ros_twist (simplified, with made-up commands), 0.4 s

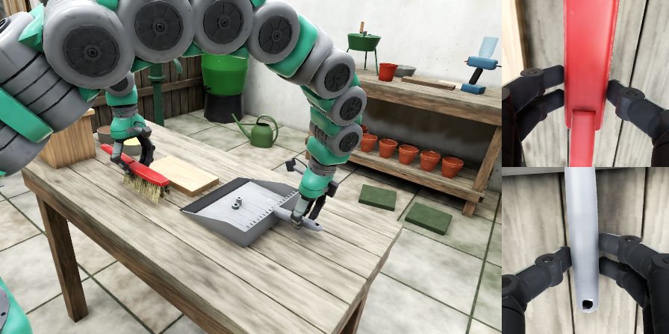R 679 -395 50, -1 17 -99, 100 4 0, 15, tips 0 -17 145, 12 16 146, -12 16 146. L 525 44 82, 6 -3 -100, -100 -4 -6, 29, tips 0 24 145, 12 -23 146, -12 -23 146. Camera 87 -706 519, 69 56 -46, 65 -76 6

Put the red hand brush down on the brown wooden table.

right_twist: {linear: {x: 0.002, y: -0.002, z: 0.008}, angular: {x: -0.08, y: -0.01, z: 0.00}}
right_gripper: {position: 0.001}
right_thumb: {thumb_x: 0.000, thumb_y: 0.000, thumb_z: 0.000}
right_index: {index_x: 0.000, index_y: 0.000, index_z: 0.000}
right_middle: {middle_x: 0.000, middle_y: 0.000, middle_z: 0.000}
left_twist: {linear: {x: 0.000, y: 0.000, z: -0.052}, angular: {x: 0.00, y: 0.00, z: 0.00}}
left_gripper: {position: 0.015}
left_thumb: {thumb_x: 0.000, thumb_y: 0.000, thumb_z: 0.000}
left_index: {index_x: 0.000, index_y: 0.000, index_z: 0.000}
left_middle: {middle_x: 0.000, middle_y: 0.000, middle_z: 0.000}
